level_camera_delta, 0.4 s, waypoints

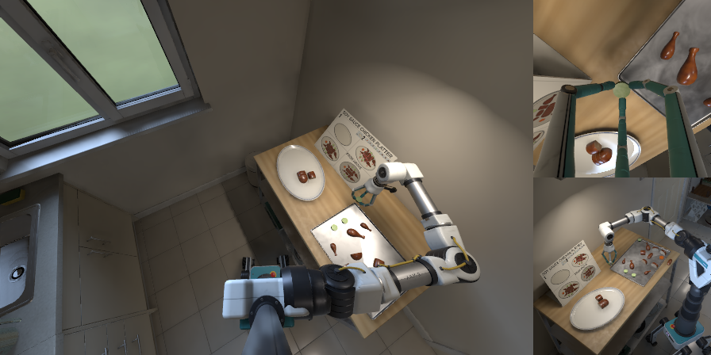R 505 948 390, -2 100 -1, -75 -2 -66, 29, tips 0 -22 199, 18 10 199, -17 10 200. Base. Camera 1036, -1 87 49, 100 1 0

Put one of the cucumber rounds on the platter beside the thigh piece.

R396499629501481500485t500505499i493496498m508496498 B500500500
